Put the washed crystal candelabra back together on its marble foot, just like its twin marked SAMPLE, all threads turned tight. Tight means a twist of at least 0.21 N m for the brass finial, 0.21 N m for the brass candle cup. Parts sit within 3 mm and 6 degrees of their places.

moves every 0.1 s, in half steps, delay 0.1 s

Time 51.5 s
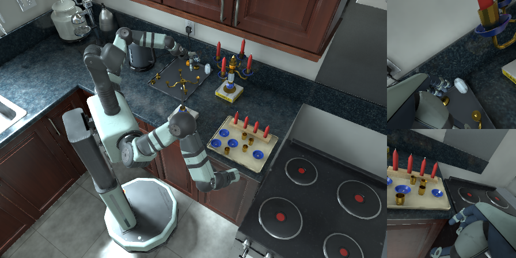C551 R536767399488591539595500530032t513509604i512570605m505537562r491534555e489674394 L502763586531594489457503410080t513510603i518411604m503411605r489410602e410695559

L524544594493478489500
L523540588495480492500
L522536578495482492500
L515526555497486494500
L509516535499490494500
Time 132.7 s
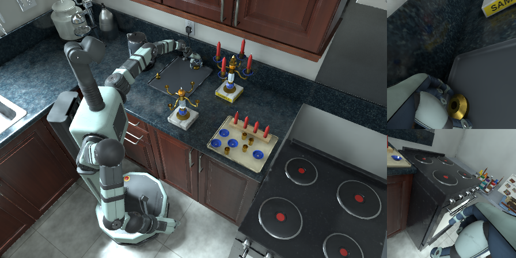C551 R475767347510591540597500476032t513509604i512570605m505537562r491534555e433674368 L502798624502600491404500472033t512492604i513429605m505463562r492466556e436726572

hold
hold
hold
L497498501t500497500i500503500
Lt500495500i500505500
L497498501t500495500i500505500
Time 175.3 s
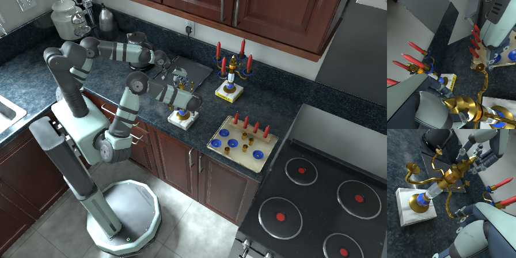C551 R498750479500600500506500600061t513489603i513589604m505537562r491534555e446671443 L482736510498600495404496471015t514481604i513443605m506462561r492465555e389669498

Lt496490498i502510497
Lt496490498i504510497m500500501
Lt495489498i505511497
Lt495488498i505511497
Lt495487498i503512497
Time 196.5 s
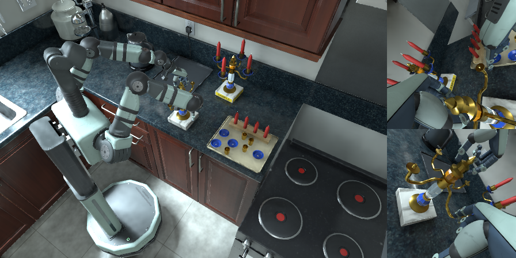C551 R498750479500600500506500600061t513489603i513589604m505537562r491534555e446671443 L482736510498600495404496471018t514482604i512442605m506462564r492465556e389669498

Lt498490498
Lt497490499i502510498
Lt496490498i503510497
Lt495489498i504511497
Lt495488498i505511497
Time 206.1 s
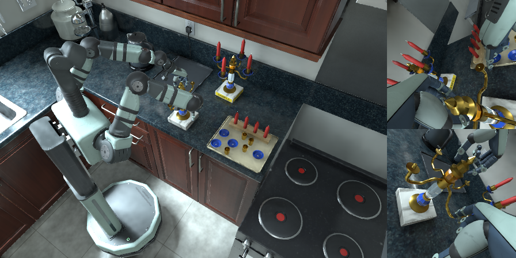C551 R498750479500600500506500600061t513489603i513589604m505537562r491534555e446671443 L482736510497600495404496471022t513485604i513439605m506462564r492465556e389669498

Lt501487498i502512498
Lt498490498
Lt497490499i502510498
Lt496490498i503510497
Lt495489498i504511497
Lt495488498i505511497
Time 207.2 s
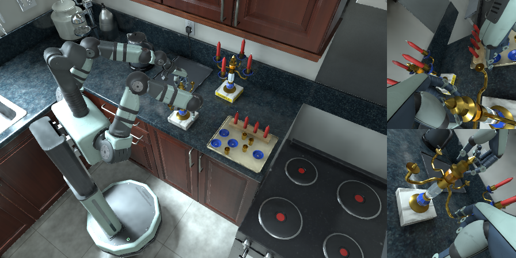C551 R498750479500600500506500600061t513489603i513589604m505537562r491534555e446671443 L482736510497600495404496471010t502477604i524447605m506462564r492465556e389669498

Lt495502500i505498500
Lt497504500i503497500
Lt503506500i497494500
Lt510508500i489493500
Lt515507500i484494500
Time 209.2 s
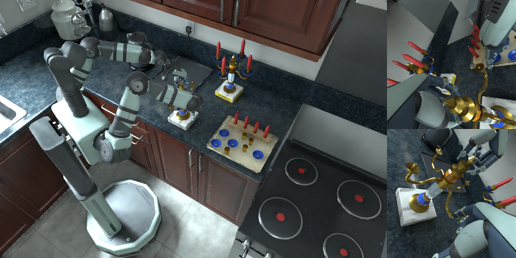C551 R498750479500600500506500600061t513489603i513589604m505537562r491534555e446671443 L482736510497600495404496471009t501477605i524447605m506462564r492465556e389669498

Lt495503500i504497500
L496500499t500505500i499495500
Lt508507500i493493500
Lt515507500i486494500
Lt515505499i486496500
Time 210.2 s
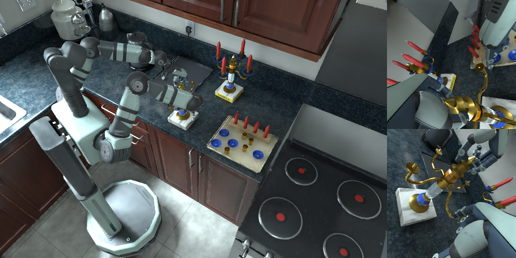C551 R498750479500600500506500600061t513489603i513589604m505537562r491534555e446671443 L482736510497600495404496471016t514481604i512443605m506462563r492465556e389669498

Lt497490498
Lt496490498i503510497
Lt495489498i504511497
Lt495488498i506511497
Lt495487498i505512497
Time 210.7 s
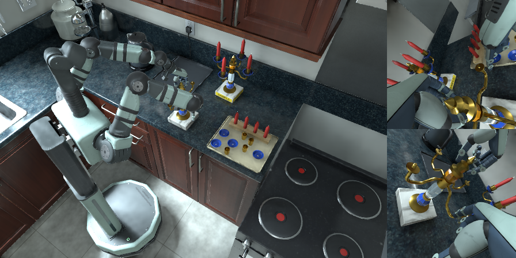C551 R498750479500600500506500600061t513489603i513589604m505537562r491534555e446671443 L482736510497600494404496471015t510481604i515444605m506462564r492465556e389670498

Lt496486499i503512497
Lt498486499i501512497
Lt496498500i504503500
Lt496500500i504500500
Lt495502500i504498500
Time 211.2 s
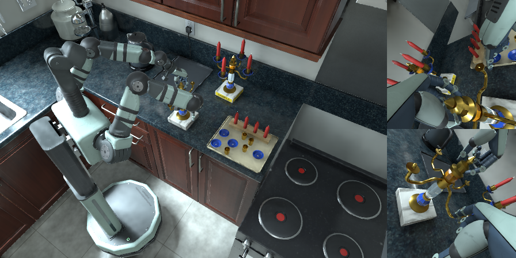C551 R498750479500600500506500600061t513489603i513589604m505537562r491534555e446671443 L482736510497600495404496471009t500476604i525448605m506461564r492465556e389670498

Lt498503500i501496500
Lt504506500i495494500
Lt512508500i488493500
Lt516507500i485495500
Lt513502500i489499500
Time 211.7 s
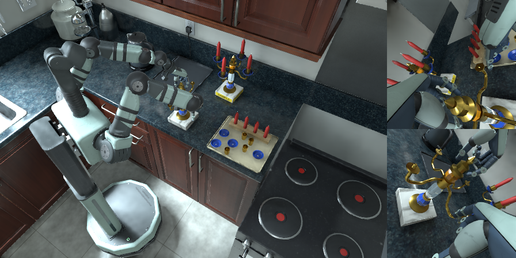C551 R498750479500600500506500600061t513489603i513589604m505537562r491534555e446671443 L482736510497600495404496471018t502482605i523441606m506462564r492465556e389669498

Lt507496499i495505499
Lt503489498i500510498
Lt501487498i502512498
Lt498490498
Lt497490498i502510498
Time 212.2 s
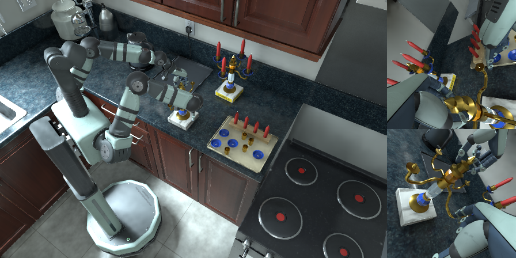C551 R498750479500600500506500600061t513489603i513589604m505537562r491534555e446671443 L482736510497600495404496471016t514481604i513443605m506462564r492465556e389669498

Lt496490498i503510497
Lt495489498i504511497
Lt495488498i505511497
Lt495487498i504512497
Lt496486498i503512497
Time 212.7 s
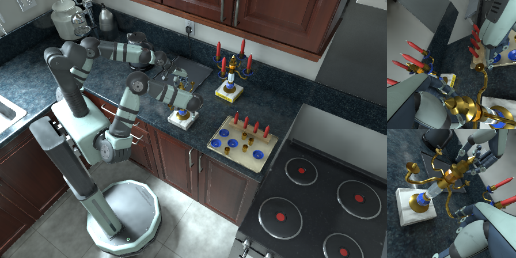C551 R498750479500600500506500600061t513489603i513589604m505537562r491534555e446671443 L482736510497600494404496471014t507480604i519444605m506462564r492465556e389669498

Lt498486499i501512497
Li500512497
Lt496499500i504501500
Lt495502500i505498500
Lt496503500i503497500
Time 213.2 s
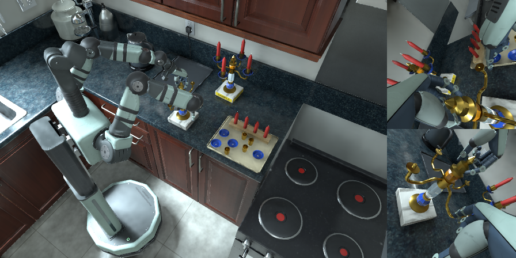C551 R498750479500600500506500600061t513489603i513589604m505537562r491534555e446671443 L482736510497600495404496471009t499477604i527448605m506461564r492465556e389670498

Lt502505500i498495500
Lt509507500i490493500
Lt515507500i485493500
Lt514505499i487496500
Lt509499499i493502500
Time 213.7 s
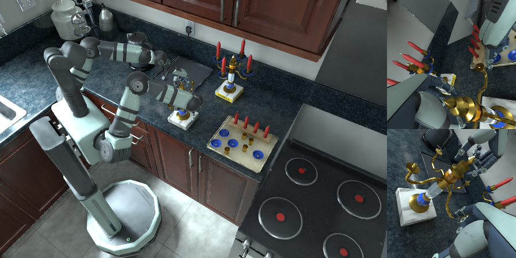C551 R498750479500600500506500600061t513489603i513589604m505537562r491534555e446671443 L482736510497600495404496471022t508484605i517439605m506461564r492465556e389669498

Lt504492499i498509499
Lt501488498i501513498
Lt498489499i502511498
hold
Lt497490498
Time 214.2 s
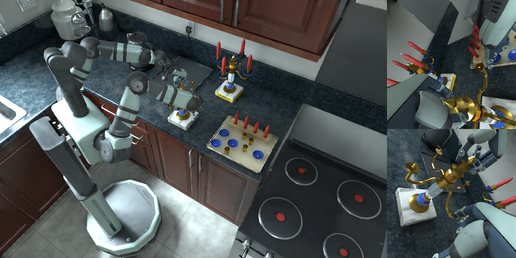C551 R498750479500600500506500600061t513489603i513589604m505537562r491534555e446671443 L482736510497600495404496471016t513481604i513443605m506462564r492465556e389669498

Lt496489498i504510497
Lt495489498i505511497
Lt494488498i505512497
Lt496487498i504512497
Lt497486499i502513497
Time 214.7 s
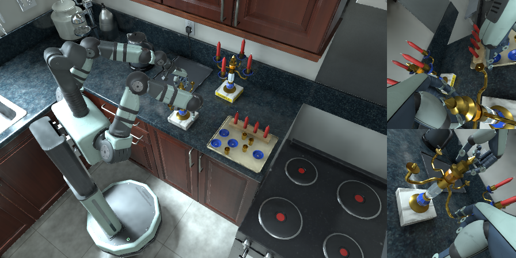C551 R498750479500600500506500600061t513489603i513589604m505537562r491534555e446671443 L482736510497600494404496471013t506479604i520445606m506462564r492465556e389670498

hold
Lt496498500i503502500
Lt495501500i504499500
Lt495503500i504498500
Lt499504500i500496500
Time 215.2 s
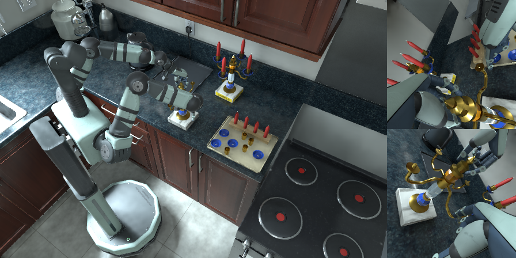C551 R498750479500600500506500600061t513489603i513589604m505537562r491534555e446671443 L482736510497600495404496471010t497477605i527447606m506462564r492465556e389670498

Lt507506500i494494500
Lt514507500i488493500
Lt516506500i486495500
Lt511501499i490500499
Lt506495499i496506499
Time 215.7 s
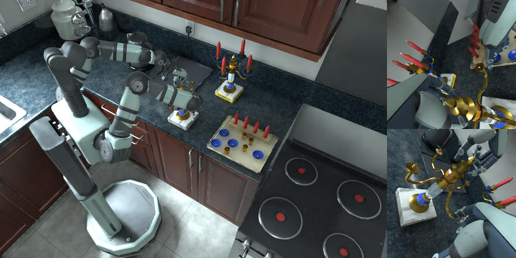C551 R498750479500600500506500600061t513489603i513589604m505537562r491534555e446671443 L482736510497600495404496471022t511485605i515438606m506462564r492465556e389669498

Lt502489498i500511498
Lt500488498i501512498
Lt497490498
Li502510498
Lt496490498i504510497
Lt495489498i505511497
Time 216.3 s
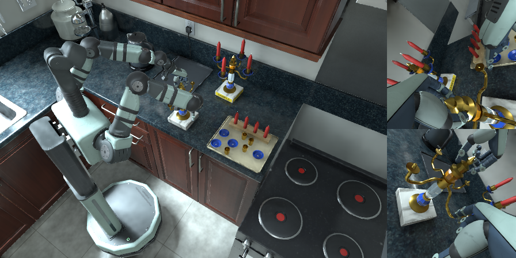C551 R498750479500600500506500600061t513489603i513589604m505537562r491534555e446671443 L482736510498600494404496471016t513481604i512443605m506462564r492465556e389669498

Lt494488498i505511497
Lt495487498i504512497
Lt496486498i503512497
Lt498486499i501512498
Li500512497
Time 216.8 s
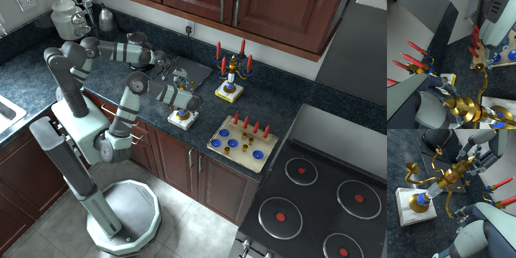C551 R498750479500600500506500600061t513489603i513589604m505537562r491534555e446671443 L482736510497600495404496471012t504478604i522446605m506461564r492465556e389670498

Lt496499500i504500500
Lt495502500i505497500
Lt497504500i502496500
Lt503506500i497494500
Lt511508500i489493500
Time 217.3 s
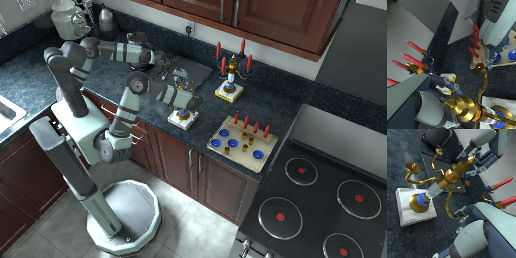C551 R498750479500600500506500600061t513489603i513589604m505537562r491534555e446671443 L482736510497600495404496471012t496478605i529446606m506462564r492465556e389670498

Lt516507500i485494500
Lt513503500i488498500
Lt508497499i494504499
Lt503491498i499510498
Lt501487498i501513498
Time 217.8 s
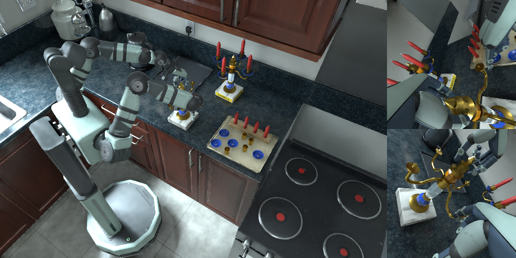C551 R498750479500600500506500600061t513489603i513589604m505537562r491534555e446671443 L482736510497600495404496471021t514484605i513440605m506462564r492465556e389669498

Lt497490498
Lt497490498
Lt496490498i503510497
Lt495489498i504510497
Lt495488498i505511497
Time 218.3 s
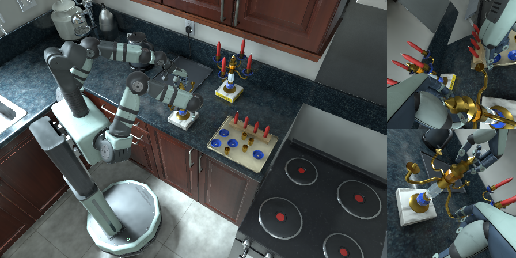C551 R498750479500600500506500600061t513489603i513589604m505537562r491534555e446671443 L482736510497600494404496471016t512481604i514444605m506462564r492465556e389669498

Lt495487498i505511497
Lt496486498i504512497
Lt497486499i502513497
Lt499487499i500513497
Lt496499500i503502500
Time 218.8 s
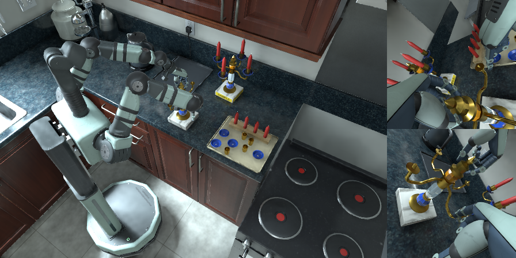C551 R498750479500600500506500600061t513489603i513589604m505537562r491534555e446671443 L482736510497600495404496471010t501477604i524447605m506462564r492465556e389670498

Lt495502500i504499500
Lt496503500i504497500
Lt501505500i500495500
Lt508507500i492493500
Lt515507500i486493500
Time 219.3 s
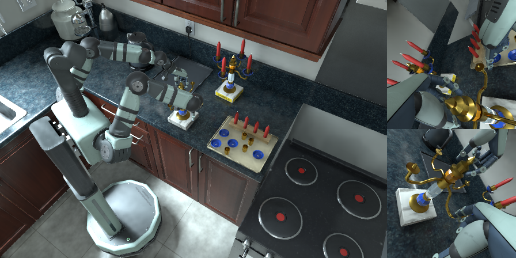C551 R498750479500600500506500600061t513489603i513589604m505537562r491534555e446671443 L482736510497600495404496471014t497480604i528444606m506462564r492465556e389669498

Lt515505500i486496500
Lt510500499i491501499
Lt504493499i497508499
Lt502488498i501512498
Lt498489498i502512498
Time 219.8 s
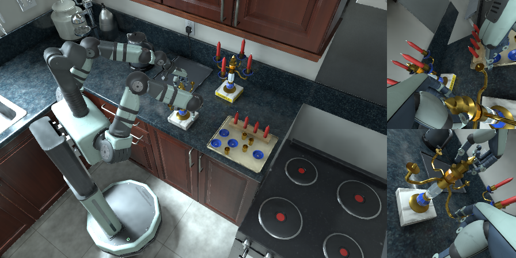C551 R498750479500600500506500600061t513489603i513589604m505537562r491534555e446671443 L482736510497600495404496471016t514481604i512443605m506462564r492465556e389669498

hold
Lt497490499i502510498
Lt496490498i503510497
Lt495489498i504511497
Lt495488498i505511497
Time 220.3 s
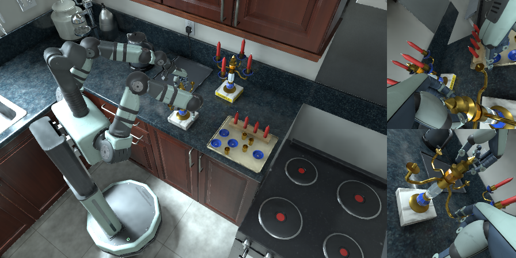C551 R498750479500600500506500600061t513489603i513589604m505537562r491534555e446671443 L482736510497600495404496471015t511481604i515444605m506462564r492465556e389669498

Lt496487498i505512497
Lt496486498i503512497
Lt498486499i501513497
Lt495497500i503503500
Lt495500500i504500500
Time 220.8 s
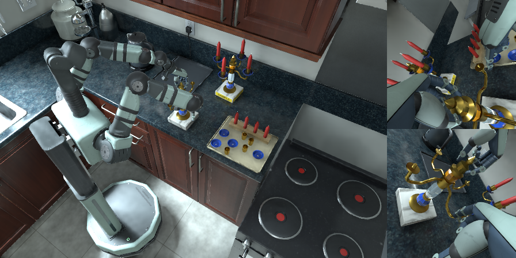C551 R498750479500600500506500600061t513489603i513589604m505537562r491534555e446671443 L482736510497600495404496471009t501476604i525447605m506462564r492465556e389670498

Lt495502500i504498500
Lt498504500i501497500
Lt505506500i495494500
Lt512507500i488493500
Lt516506500i485494500
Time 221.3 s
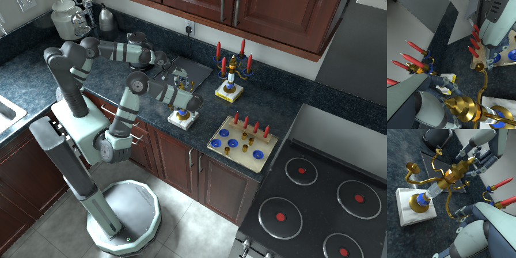C551 R498750479500600500506500600061t513489603i513589604m505537562r491534555e446671443 L482736510497600495404496471016t499481605i525442606m506462564r492465556e389669498

Lt513502500i490499500
Lt507496499i495505499
Lt502490498i500511498
Lt500488498i501512498
Lt498490498i502511498
Lt497490498
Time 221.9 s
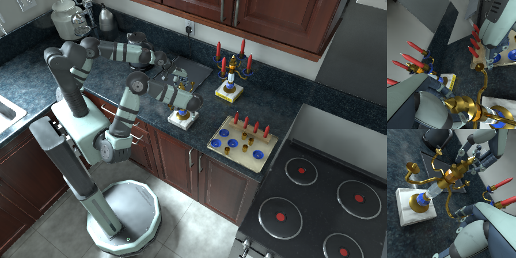C551 R498750479500600500506500600061t513489603i513589604m505537562r491534555e446671443 L482736510497600495404496471016t514481604i512443605m506462564r492465556e389669498

Lt496490498i503510497
Lt495489498i504511497
Lt495488498i505511497
Lt495487498i505512497
Lt496486498i504512497
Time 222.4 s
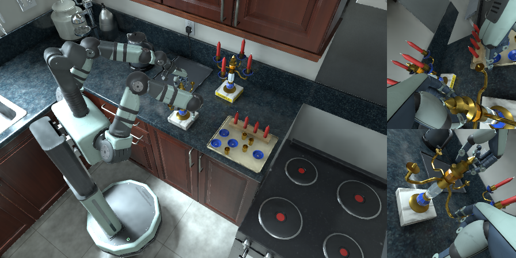C551 R498750479500600500506500600061t513489603i513589604m505537562r491534555e446671443 L482736510497600495404496471015t509480604i517444605m506462564r492465556e389670498

Lt497486499i502513497
Lt498487499i500513497
Lt494499500i503502500
Lt494502500i504499500
Li503497500
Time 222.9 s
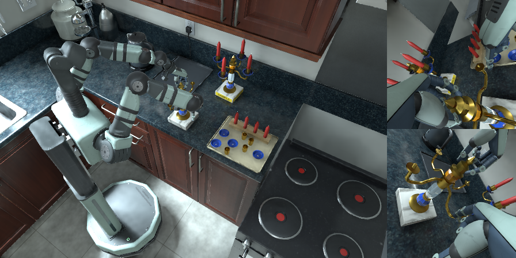C551 R498750479500600500506500600061t513489603i513589604m505537562r491534555e446671443 L482736510497600495404496471009t500476605i526447606m506462564r492465556e389670498

Lt502505500i498495500
Lt510507500i491493500
Lt515507499i485494499
Lt514505499i487496500
Lt509499499i493502500
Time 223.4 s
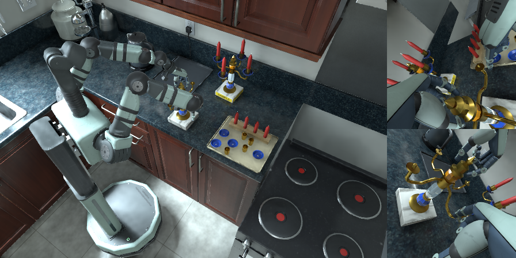C551 R498750479500600500506500600061t513489603i513589604m505537562r491534555e446671443 L482736510497600495404496471020t506483605i519440606m506462564r492465556e389669498

Lt504492499i499508499
Lt501488498i501513498
Lt498489498i502511498
Lt497490498
Lt496490498i502510497
Lt496489498i503511497
Lt495489498i504511497
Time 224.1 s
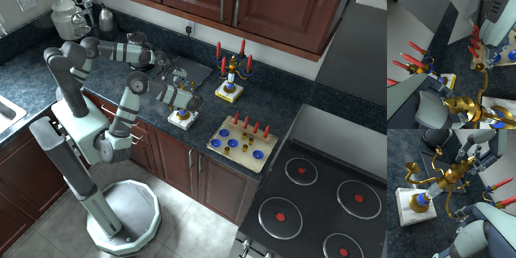C551 R498750479500600500506500600061t513489603i513589604m505537562r491534555e446671443 L482736510498600495404496471016t512481604i513443605m506462564r492465556e389669498

Lt495488498i505512497
Lt495487498i505512497
Lt495486499i503513497
Lt497486499i501513497
Lt500489499i499510498
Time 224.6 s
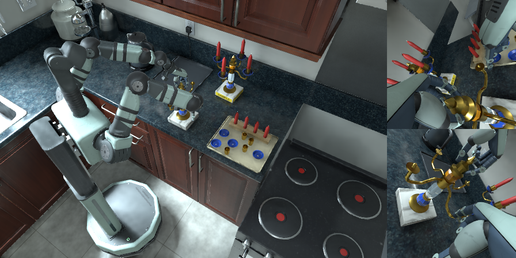C551 R498750479500600500506500600061t513489603i513589604m505537562r491534555e446671443 L482736510497600495404496471012t505479605i523446605m506462563r492465556e389670498

Lt499495500i500505499
Lt495501499i503499499
Lt494502499i504497499
Lt498505499i500495500
Lt506507500i493493501
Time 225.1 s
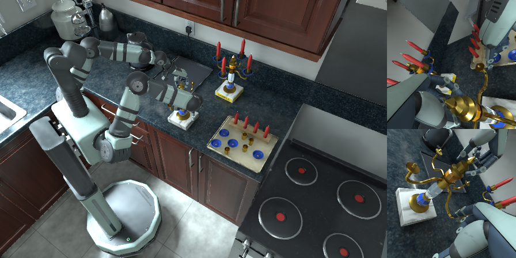C551 R498750479500600500506500600061t513489603i513589604m505537562r491534555e446671443 L482736510497600495404496471011t497478604i529446605m506462564r492465556e389669498

Lt512507500i487493500
Lt514505500i487496500
Lt499499500i501500500
Lt503500500i497498500m500501499r500501500
Lt504500500i497498500
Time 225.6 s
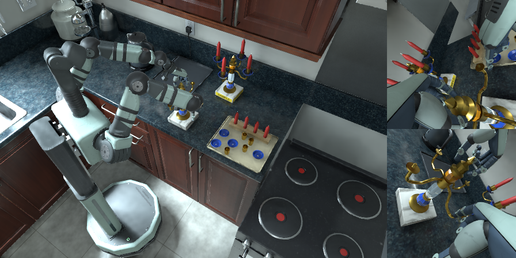C551 R498750479500600500506500600061t513489603i513589604m505537562r491534555e446671443 L482736510498600495404496471021t507484605i518439606m506462564r492465556e389669498

Li494498500r500501499
Lm500502499
Lm499502499
hold
L497500498
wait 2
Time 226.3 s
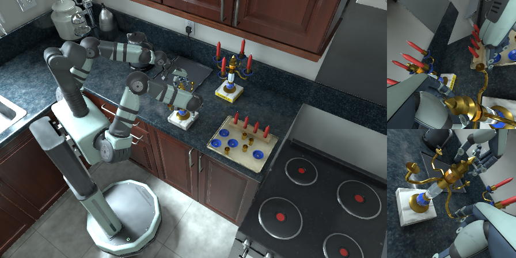C551 R498750479500600500506500600061t513489603i513589604m505537562r491534555e446671443 L482736510498600494404496471021t512484604i513436606m505464562r492467555e389670498

hold
hold
hold
Lm500499500
hold
hold
hold
Lm501500501
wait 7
Lm499500501
hold
hold
hold
R498498499 Lm500500501
R499498502
hold
R501500503
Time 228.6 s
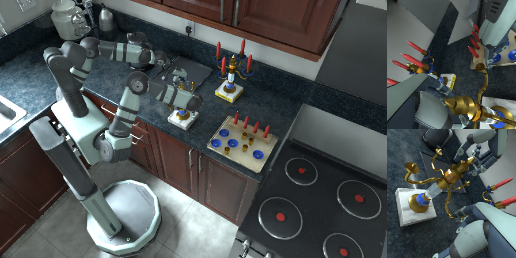C551 R498750479500600500506500600061t513489603i513589604m505537562r491534555e446671443 L482736510498600494404496471022t512484604i512436606m505464562r492467555e389670498

hold
R501498503
hold
R499498502
R501500503
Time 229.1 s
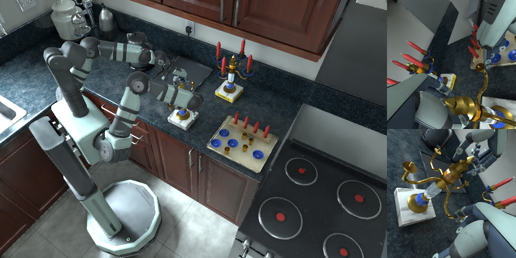C551 R499750480500600500506500600061t513489603i513589604m505537562r491534555e446671443 L482736510498600494404496471022t512484604i512436606m505464562r492467555e389670498

hold
R499498502 Lm500500501
hold
hold
Lm501500501
Ri500502499
R498498499
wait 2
Ri500501499
Ri499500500
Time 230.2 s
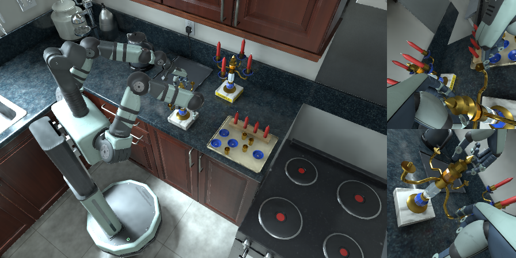C551 R499750481500600500506500600060t513489603i513587604m505537562r491534555e447671443 L482736510498600494404496471022t512484604i512436606m506464562r492467555e389670498

Ri499499500
Ri499497501 Lm499500501
Ri500496501
Ri500500501
Ri500503500
Ri500504499 Lm500499501
hold
R498498499i500502499
R500498500
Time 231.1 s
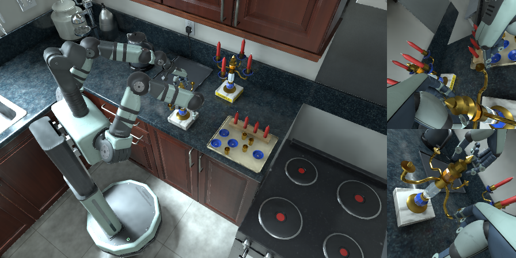C551 R499750481500600500506500600060t513489603i513587605m505537562r491534555e447671443 L482736510498600494404496471022t512484604i512436606m505463562r492467555e389670498

R501500503
R501500503
R501498503 Lm500500501
R499498502
R499498502i500505498
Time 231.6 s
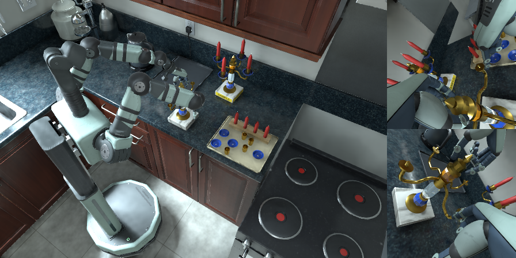C551 R500750481500600500506500600059t513489603i513585605m505537562r491534555e447672443 L482736510498600494404496471022t512484604i512436606m505463562r492467555e389670498

R499498502i500507498
hold
Ri500507497
Ri500505498
hold
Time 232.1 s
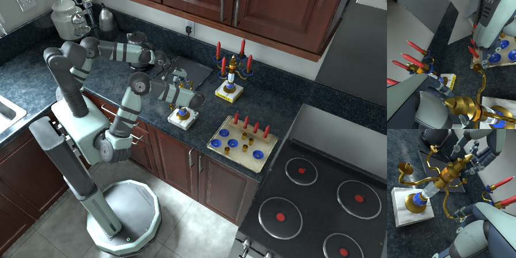C551 R500750482500600500506500600061t513489603i513589603m505537562r491534555e447672443 L482736510498600494404496471022t512484604i512436606m505463562r492467555e389670498

hold
hold
hold
Ri500501500 Lm500500501
hold
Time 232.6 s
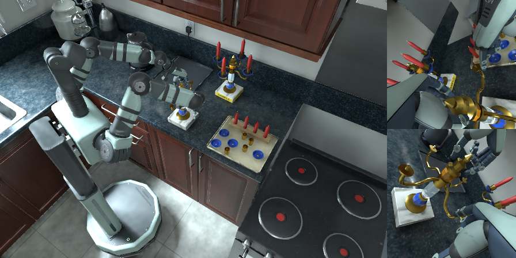C551 R500750482500600500506500600062t513489603i513591603m505537562r491534555e447672443 L482736510498600494404496471022t512484604i512436606m505463562r492467555e389670498

Ri500499500
hold
Ri500499500
R497498498i500501500
R493494493
R491484489
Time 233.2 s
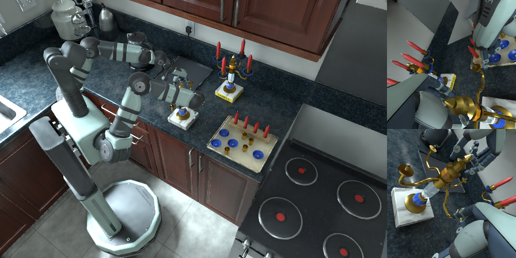C551 R500750482500600500506500600060t513489603i513587605m505537562r491534555e447672443 L482736510498600494404496471022t512484604i512436606m505463562r492467555e389670498

R489468488
R477462487500494500500
R448474477500484500500e474476478
R422490469500474500500e465474477
R412498466500470500500e462478482
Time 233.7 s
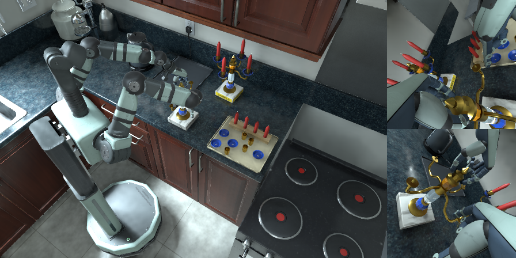C551 R495744478500600500501500600061t513489603i513589604m505537562r491534555e442667440 L482736510498600494404496471022t512484604i512436606m505464562r492467555e389670498

R420500468500472500500e469482482
R443500477500480500500e480484479
R466500487499488502500e491490484
R484500494
hold
